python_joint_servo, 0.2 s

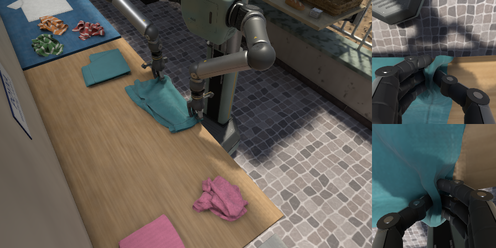R joints 103 30 -127 134 -59 -10 -60, 331 -143 871, -3 1 -100, -38 -92 0, 3, tips 0 -9 143, 23 12 147, 0 11 145, -23 12 147. L joints 103 43 -126 121 -62 -5 51, 418 220 871, -1 0 -100, 38 92 -1, 5, tips 0 7 143, 23 -12 147, 0 -16 146, -23 -16 148. Torso joints 761. Base. Camera 1123 788 1898, -47 -43 -77, -67 74 -1
right.servo_j([1.792, 0.515, -2.215, 2.336, -1.027, -0.182, -1.054])
right.gripper.move(0.003)
right.move_thumb(0.000, -0.009, 0.143)
right.move_index(0.023, 0.012, 0.147)
right.move_middle(0.000, 0.011, 0.145)
right.move_ring(-0.023, 0.012, 0.147)
left.servo_j([1.791, 0.757, -2.197, 2.117, -1.081, -0.087, 0.891])
left.gripper.move(0.005)
left.move_thumb(0.000, 0.007, 0.143)
left.move_index(0.023, -0.012, 0.147)
left.move_middle(0.000, -0.016, 0.146)
left.move_ring(-0.023, -0.016, 0.148)
torso.move(0.761)
base.move(0.000, 0.000, 0.000)

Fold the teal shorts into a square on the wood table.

right.servo_j([1.793, 0.528, -2.206, 2.344, -1.023, -0.130, -1.056])
right.gripper.move(0.000)
right.move_thumb(0.000, 0.004, 0.137)
right.move_index(0.023, 0.012, 0.146)
right.move_middle(0.000, -0.005, 0.137)
right.move_ring(-0.023, 0.011, 0.147)
left.servo_j([1.776, 0.782, -2.165, 2.143, -1.126, -0.083, 0.899])
left.gripper.move(0.000)
left.move_thumb(0.000, -0.004, 0.137)
left.move_index(0.023, -0.012, 0.146)
left.move_middle(0.000, 0.002, 0.138)
left.move_ring(-0.023, -0.011, 0.147)
torso.move(0.758)
